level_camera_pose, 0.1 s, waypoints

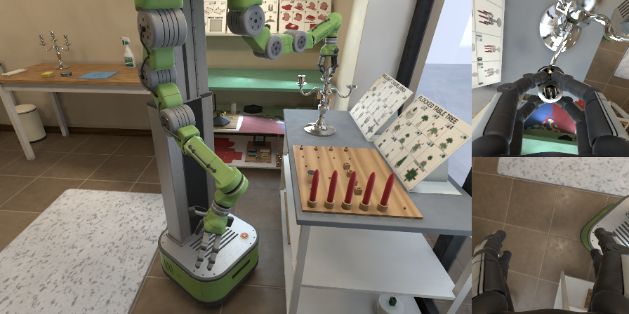R -110 704 652, -38 92 -13, -14 8 99, 126, tips 18 -74 147, 18 74 147, -18 74 147, -18 -74 147. L 498 367 1591, -1 100 -5, -99 -2 -11, 3, tips 20 8 146, 18 -11 146, -18 -8 145, -18 8 145. Base. Camera 1379, 0 49 87, 100 1 0
R473676413462592487486508599126t500500500i500500500m500500500r500500500 L624592648499600495401498489003t500500500i500500500m500500500r500500500 B500500500

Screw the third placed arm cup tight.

R472676413462592488487508599126 L624592648499600495402500518000t499488494i500519491m500514494r500484492
